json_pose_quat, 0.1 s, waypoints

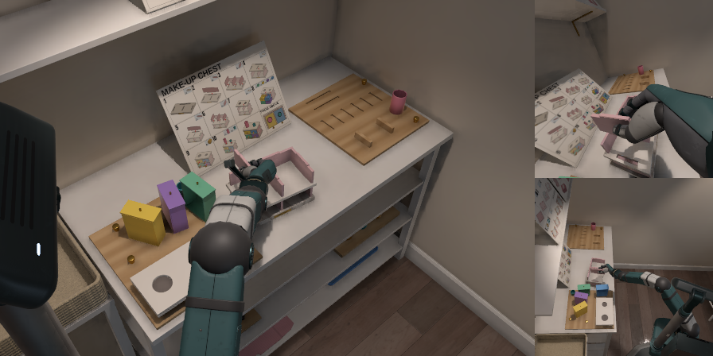R 395 709 1003, -21 81 -55, 97 23 -4, 3, tips 15 37 124, 21 54 125, 4 55 125. Base. Camera 88 -204 1980, 25 64 -73, 93 -37 0
{"arm": {"position": [0.395, 0.709, 1.003], "rotation": [0.384, -0.555, -0.682, -0.282], "gripper": 0.003, "thumb": [0.015, 0.037, 0.124], "index": [0.021, 0.054, 0.125], "middle": [0.004, 0.055, 0.125]}, "base": [0.000, 0.000, 0.000]}

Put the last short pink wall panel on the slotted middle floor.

{"arm": {"position": [0.392, 0.709, 0.980], "rotation": [0.384, -0.555, -0.682, -0.281], "gripper": 0.000, "thumb": [0.015, 0.051, 0.119], "index": [0.020, 0.045, 0.121], "middle": [0.004, 0.049, 0.122]}}
